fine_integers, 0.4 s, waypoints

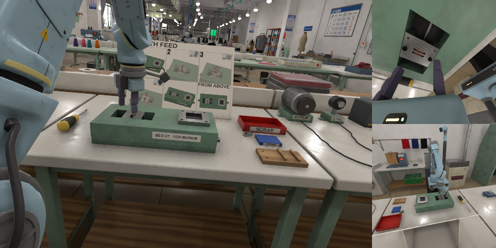R 558 -25 94, 1 -1 -100, -74 -67 0, 66. Base. Camera -56 -173 298, 93 -1 -36, 3 -100 8
55802,-2536,9387,28691,-12716,165,6569,0,0,0

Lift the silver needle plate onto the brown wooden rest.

55700,-1835,10519,20863,-23502,103,6568,-1,-2,0
